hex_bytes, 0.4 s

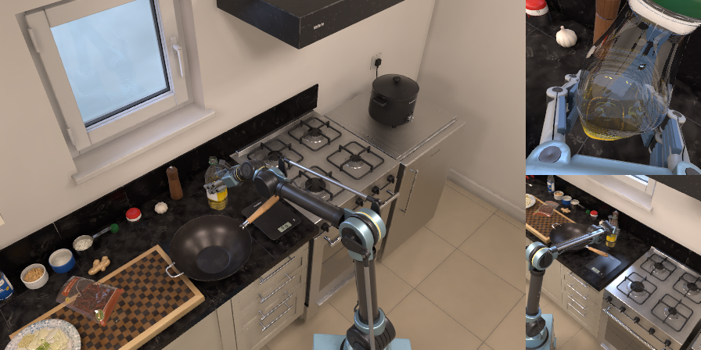R -235 1401 1436, -69 63 36, 46 1 89, 73. Camera 1532, -1 69 73, 100 2 0

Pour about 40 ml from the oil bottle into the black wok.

A2D801639800800800781
